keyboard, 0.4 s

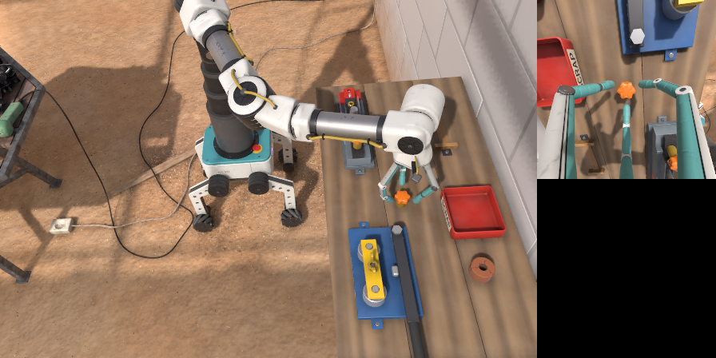R 229 964 653, 0 100 0, -81 0 59, 54, tips 0 -33 200, 29 17 199, -29 17 200. Base. Camera 1865, -9 80 60, 99 11 0

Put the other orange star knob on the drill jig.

> f6 x36 thumb 0 10 0 index -13 -7 0 middle 9 -5 0
